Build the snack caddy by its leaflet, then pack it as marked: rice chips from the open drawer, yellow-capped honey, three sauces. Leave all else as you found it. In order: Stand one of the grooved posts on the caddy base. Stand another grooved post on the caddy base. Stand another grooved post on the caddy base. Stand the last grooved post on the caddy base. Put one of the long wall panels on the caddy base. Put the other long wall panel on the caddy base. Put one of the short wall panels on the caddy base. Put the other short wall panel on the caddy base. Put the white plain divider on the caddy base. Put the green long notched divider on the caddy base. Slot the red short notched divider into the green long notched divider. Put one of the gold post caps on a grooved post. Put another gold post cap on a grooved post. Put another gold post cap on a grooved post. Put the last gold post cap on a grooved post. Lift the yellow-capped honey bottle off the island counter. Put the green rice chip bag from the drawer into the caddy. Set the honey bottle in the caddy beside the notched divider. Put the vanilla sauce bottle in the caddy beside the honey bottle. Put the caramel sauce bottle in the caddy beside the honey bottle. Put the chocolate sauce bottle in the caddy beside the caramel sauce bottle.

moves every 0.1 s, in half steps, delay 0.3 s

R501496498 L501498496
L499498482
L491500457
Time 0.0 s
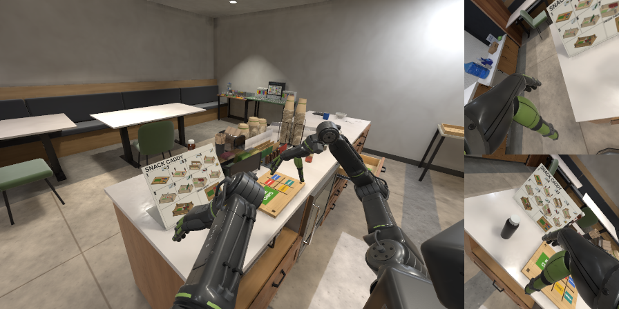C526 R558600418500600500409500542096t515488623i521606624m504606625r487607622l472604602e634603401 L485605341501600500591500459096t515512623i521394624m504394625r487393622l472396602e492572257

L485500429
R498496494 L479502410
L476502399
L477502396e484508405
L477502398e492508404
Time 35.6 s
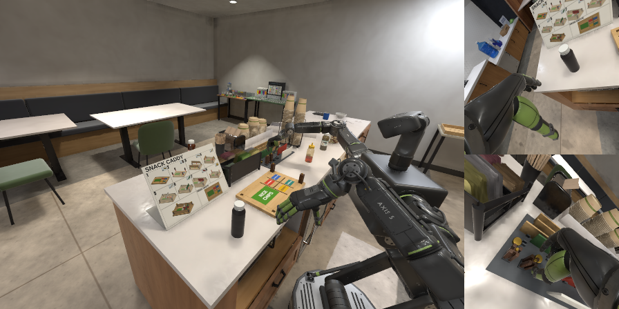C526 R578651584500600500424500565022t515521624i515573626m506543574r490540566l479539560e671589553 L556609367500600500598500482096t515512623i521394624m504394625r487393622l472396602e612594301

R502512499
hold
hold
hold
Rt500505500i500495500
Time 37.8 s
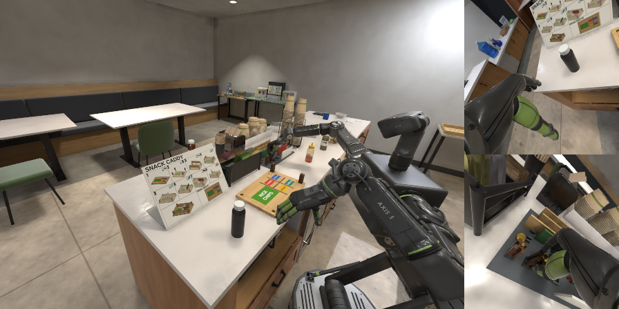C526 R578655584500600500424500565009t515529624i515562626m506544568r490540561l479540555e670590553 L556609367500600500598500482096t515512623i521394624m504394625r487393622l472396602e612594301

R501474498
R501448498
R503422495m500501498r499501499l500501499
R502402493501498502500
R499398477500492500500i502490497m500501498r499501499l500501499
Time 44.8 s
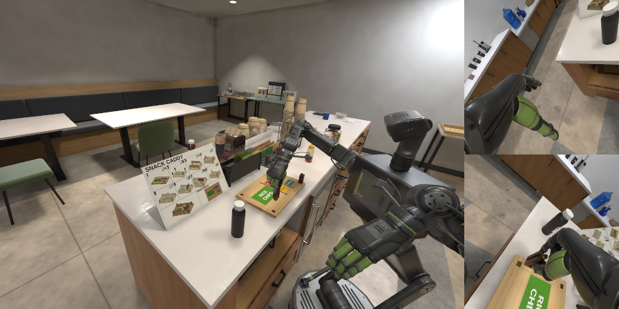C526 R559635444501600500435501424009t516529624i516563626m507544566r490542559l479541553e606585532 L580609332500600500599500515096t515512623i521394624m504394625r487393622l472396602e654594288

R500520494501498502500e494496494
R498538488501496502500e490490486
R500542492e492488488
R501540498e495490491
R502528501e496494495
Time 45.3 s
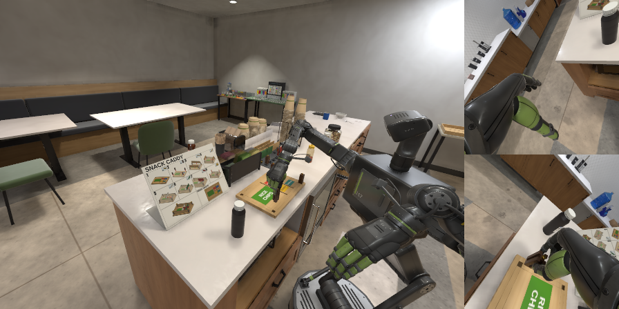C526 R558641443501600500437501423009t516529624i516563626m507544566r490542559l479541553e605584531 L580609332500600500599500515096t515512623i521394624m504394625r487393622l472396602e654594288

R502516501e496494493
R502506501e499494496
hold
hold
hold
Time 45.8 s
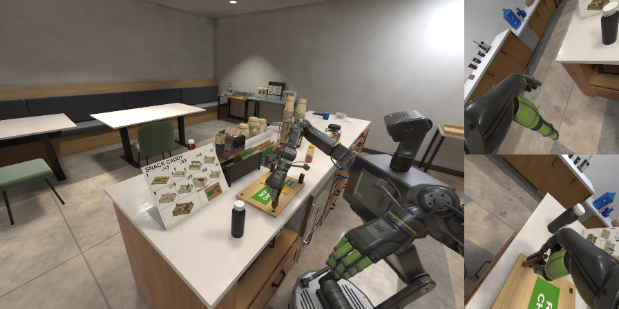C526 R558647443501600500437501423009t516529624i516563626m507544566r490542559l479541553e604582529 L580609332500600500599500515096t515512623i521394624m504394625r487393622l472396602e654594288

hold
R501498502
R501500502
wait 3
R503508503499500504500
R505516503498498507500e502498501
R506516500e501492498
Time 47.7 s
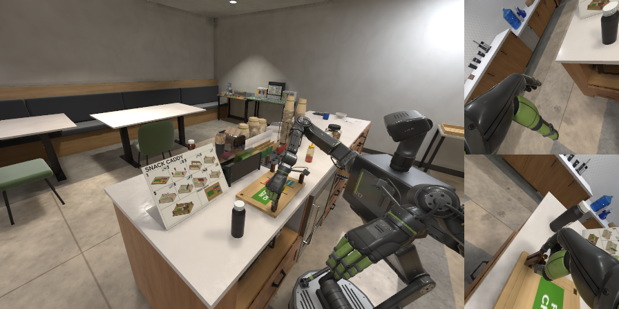C526 R559654443497600499437498422009t516529624i516563626m507544566r490542559l479541553e604579527 L580609332500600500599500515096t515512623i521394624m504394625r487393622l472396602e654594288

R502502501
Rt500507498i501493498
Rt500508498i501491498m500501499r500500499
Rt500507498i501493498l500500499
Rt500502500i500498500m500500499l500500499
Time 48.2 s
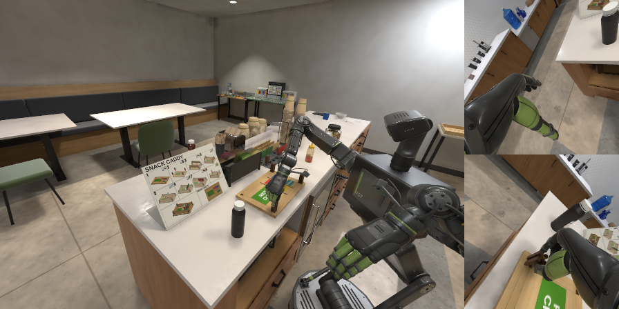C526 R559655443497600499437497422009t516530624i516563626m507544566r490542559l479541553e603578527 L580609332500600500599500515096t515512623i521394624m504394625r487393622l472396602e654594288

R502500501t500498500i500501500m500499501r500500501l500500501
Rt500496500i500503500r500500501l500500501
Rt500494500i500505500
Rt500491500i500510499m500499503r500500502l500500502
Rt500495500i500507500m500500505r500500503
Rm500500506r500500504
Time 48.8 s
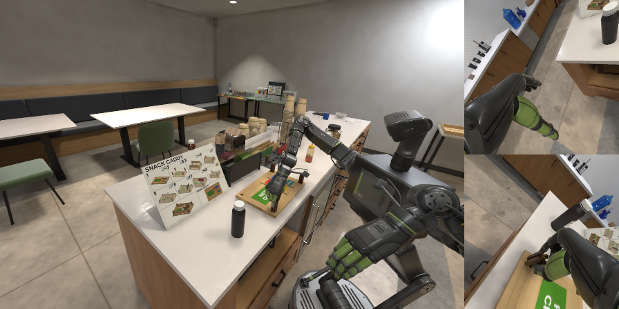C526 R559655443497600499437498422014t515526624i516566626m507544566r490542559l478541553e603578527 L580609332500600500599500515096t515512623i521394624m504394625r487393622l472396602e654594288

Rm500501505l500500502
R501496502
R501494502r500500502
R502486501l500500502
R502476501
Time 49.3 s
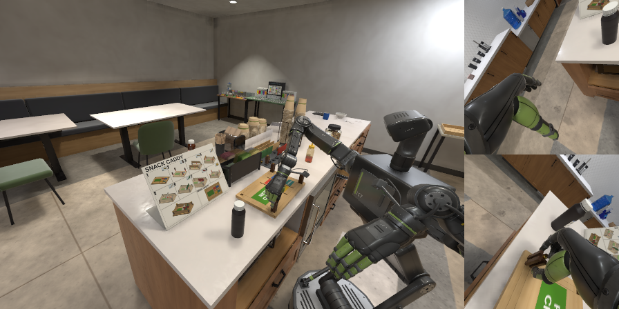C526 R559655443497600499438498422022t515521624i516573626m507544573r490542563l478541556e603578527 L580609332500600500599500515096t515512623i521394624m504394625r487393622l472396602e654594288

R502458501r500499501
R503442503r500499501l501499501
R504428522500508500500
R505426544500516500500r500499501
R509450572499524498500m500500501l500499501
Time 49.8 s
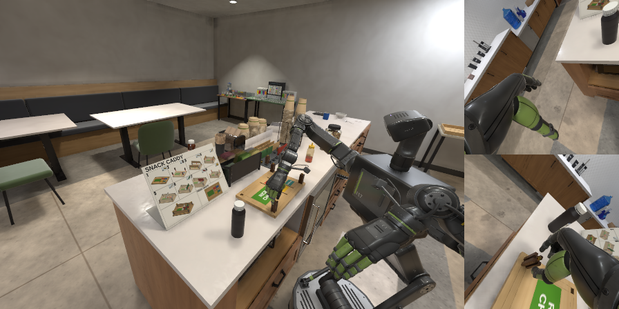C526 R559647443497600499437497422022t515521624i516573626m507544574r490541565l478540558e606575528 L580609332500600500599500515096t515512623i521394624m504394625r487393622l472396602e654594288

R512478595499532498500
R510492603499536498500e567564561
R510494603500536500500e564578554
R510494602502536499500e560590547
R510494602501534498500e555596536
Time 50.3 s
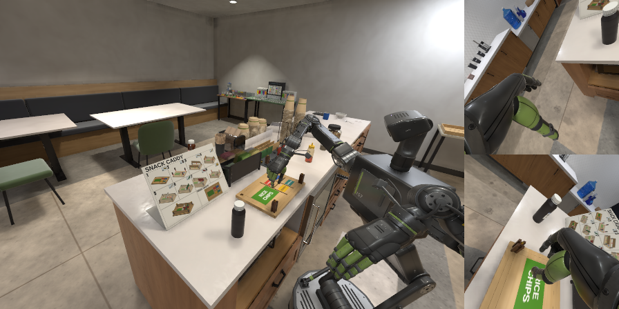C526 R561635463497600499420497440022t515521624i516573626m507544574r490540566l478539560e623582542 L580609332500600500599500515096t515512623i521394624m504394625r487393622l472396602e654594288

R510496602501536498500
R510496602502536499500
R510494603502536499500
R509494604502536499500
R508494602502536499500
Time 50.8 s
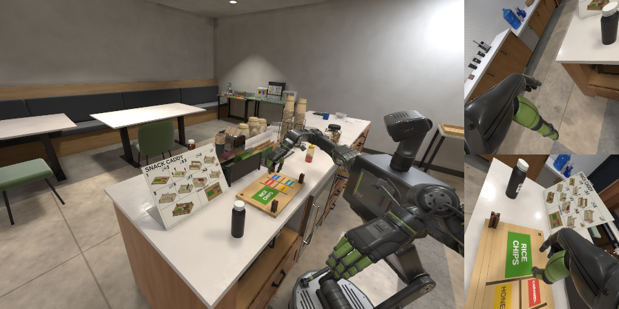C526 R563634493498600499404498472022t515521624i516573626m507544574r490540566l478539560e638609551 L580609332500600500599500515096t515512623i521394624m504394625r487393622l472396602e654594288

R510494602501536498500
R510494603501536498500
R509492604502538499500e520526496
R509492604502538499500
R510494603502536499500
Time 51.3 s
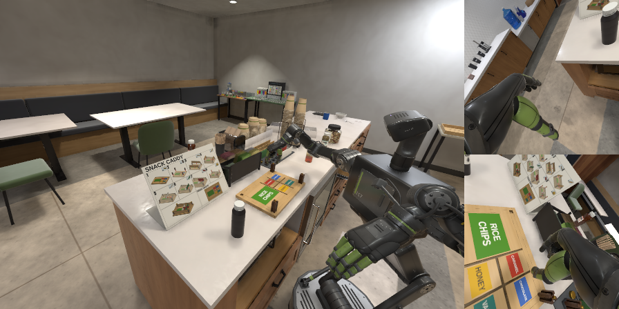C526 R566633518498600499400498502022t515521624i516573626m507544574r490540566l478539560e645628549 L580609332500600500599500515096t515512623i521394624m504394625r487393622l472396602e654594288

R510494603502536499500
R509492604501538498500
R509492604501538498500
R509492604502536499500
R510494602502536499500e506486505
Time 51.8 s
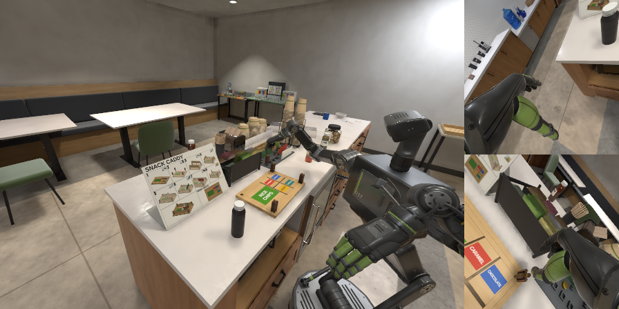C526 R568632549499600499408500539022t515521624i516573626m507544574r490540566l478539560e648633548 L580609332500600500599500515096t515512623i521394624m504394625r487393622l472396602e654594288

R509502598504536499500
R506524575504528499500
R504546547502518501500
R503554522
R502548506
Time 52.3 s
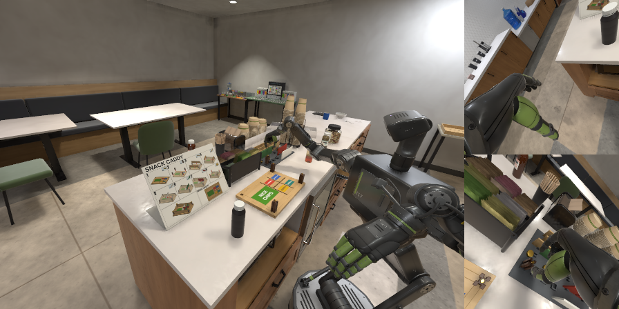C526 R570634572500600499421501562022t515521624i516573626m507544574r490540566l478539560e649631548 L580609332500600500599500515096t515512623i521394624m504394625r487393622l472396602e654594288

R500532500
R500518500
R502506499
hold
hold
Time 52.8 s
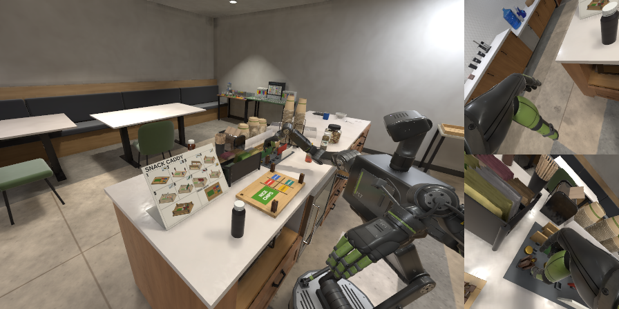C526 R570645575499600500424500565022t515521624i516573626m507544574r490540566l478539560e652637546 L580609332500600500599500515096t515512623i521394624m504394625r487393622l472396602e654594288

hold
hold
R499498496
hold
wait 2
R501514498
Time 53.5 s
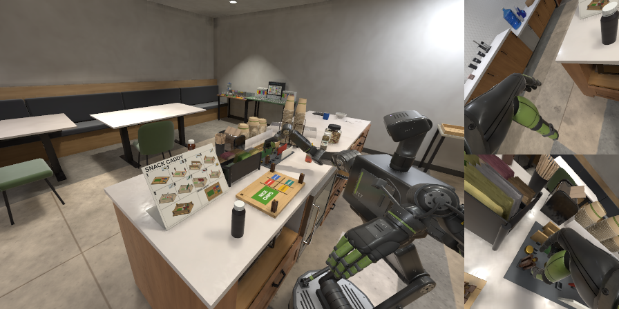C526 R570646575499600500424500565022t515521624i516573626m507544574r490540566l478539560e652638546 L580609332500600500599500515096t515512623i521394624m504394625r487393622l472396602e654594288

R499532498
R500538500
R500530500499500498500
R499520498
R501512498
hold
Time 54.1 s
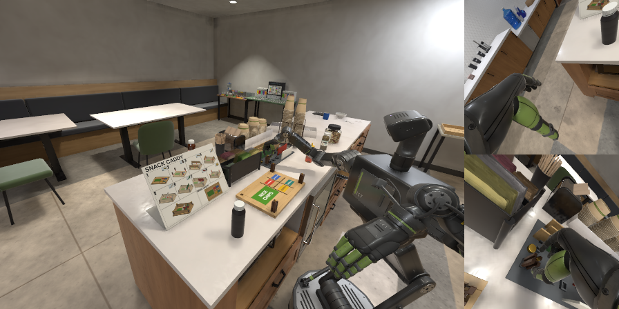C526 R570652575500600500424500565022t515521624i516573626m507544574r490540566l478539560e654641545 L580609332500600500599500515096t515512623i521394624m504394625r487393622l472396602e654594288

hold
R499498498
hold
Rt500505500i500494500
hold
R502496499i500494500
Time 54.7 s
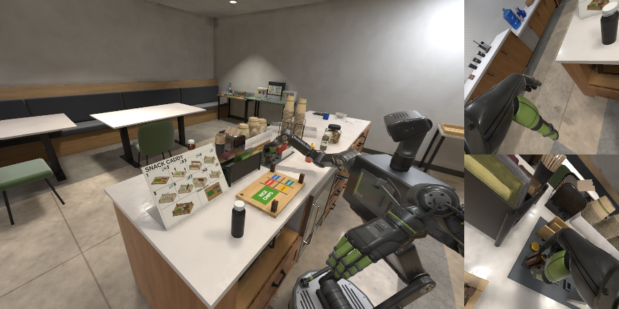C526 R570655575500600500424501565022t515521624i516573626m507544574r490540566l478539560e654642544 L580609332500600500599500515096t515512623i521394624m504394625r487393622l472396602e654594288

Rt500504500i500494500
Rt500504500i500494500
Ri500494500
Rt499500500i500497499
Rt500504499i501494498m500500499r500500499l501500499
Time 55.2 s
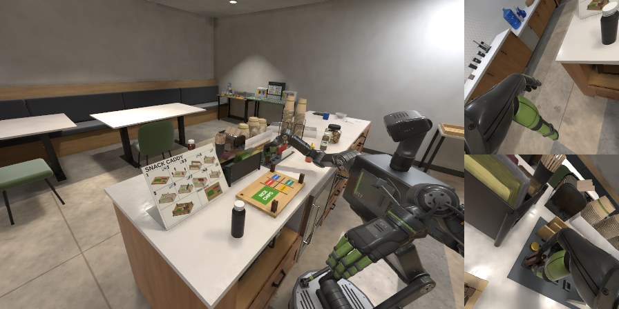C526 R570655575500600500424500565012t516527624i516564626m507544574r490540566l478539560e654642544 L580609332500600500599500515096t515512623i521394624m504394625r487393622l472396602e654594288

Rt500509498i501491497m500500497r500500497l501500497
Rt501512497i501490497
Rm500500497r500500497
Rt501507498i501494498m500500497r500500497l501500497
Rt501505499i501495499m500500497r500500497
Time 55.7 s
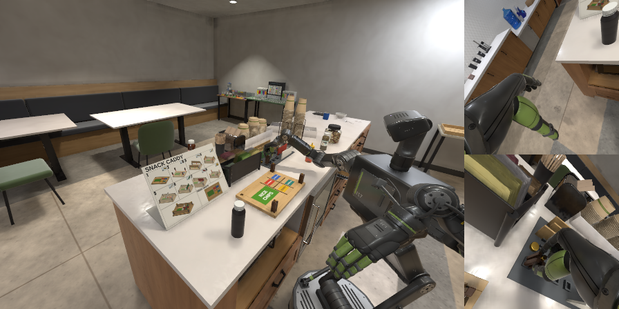C526 R570655575500600500424500565010t515528624i515561625m507544572r490540564l479539557e654642544 L580609332500600500599500515096t515512623i521394624m504394625r487393622l472396602e654594288

Rm500500497
Rm500500497r500501498l500501499
hold
hold
hold
